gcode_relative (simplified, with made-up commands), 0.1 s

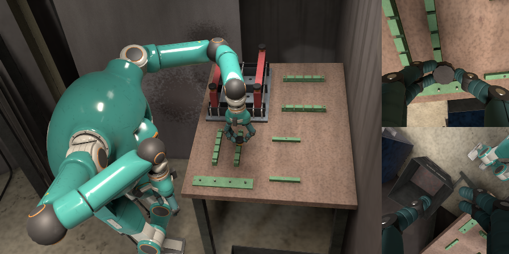R 310 -322 259, 0 0 -100, -68 73 0, 39, tips 0 -29 146, 12 27 147, -12 27 147. L 466 83 124, 1 0 -100, 99 -16 1, 23, tips 0 20 145, 12 -19 146, -12 -21 146. Base. Camera 652 -992 1267, -23 68 -69, 97 18 -14

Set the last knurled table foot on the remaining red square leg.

T1 G91 G1 X0.0 Y0.0 Z0.0 A0.0 B0.0 C0.0 S39.5
T2 G91 G1 X-3.6 Y22.7 Z6.2 A-0.1 B0.2 C7.4 S8.1
